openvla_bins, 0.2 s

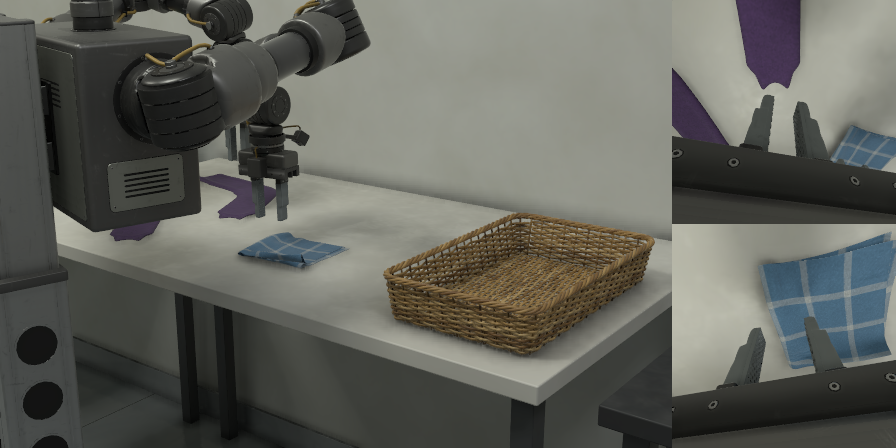R -124 -22 1919, 4 96 27, 83 12 -55, 42. L -203 -144 2093, 2 96 29, 86 13 -49, 22. Base. Camera 590, -2 -96 -29

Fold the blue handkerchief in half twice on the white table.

124 150 131 128 128 127 98 128 128 128 128 128 128 51 128 128 128
